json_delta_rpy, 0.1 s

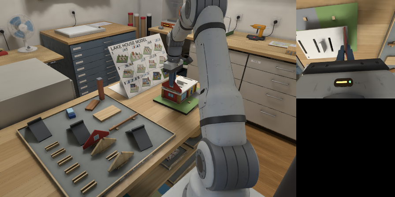R 545 -365 119, 0 0 -100, -15 99 0, 7. Base. Camera -56 345 585, 63 -57 -52, -67 -74 1

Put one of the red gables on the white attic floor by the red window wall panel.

{"arm": {"position": {"x": -0.1, "y": 0.2, "z": -2.0}, "grip": 0.00}}
